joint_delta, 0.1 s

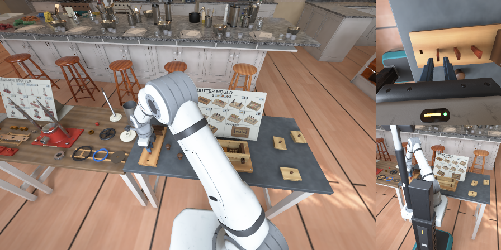R joints -45 44 96 0 40 -43, 461 403 882, 0 -1 -100, 100 -3 0, 20. Torso joints 531. Base. Camera 3 156 1563, 69 6 -72, 8 -100 0

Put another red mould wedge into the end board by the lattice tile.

R500517501500482500500 B500500500
